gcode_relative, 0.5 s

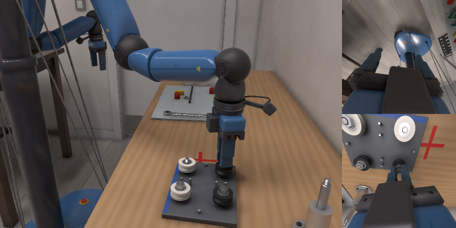R 186 -715 61, 0 0 -100, 48 88 0, 16. L 276 250 87, 0 0 -100, 0 -100 0, 94. Base. Camera -268 -1132 427, 54 75 -38, 81 -58 0

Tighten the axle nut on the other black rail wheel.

T1 G91 G1 X0.6 Y-0.4 Z-0.2 A0.1 B0.0 C-32.7 S31.1
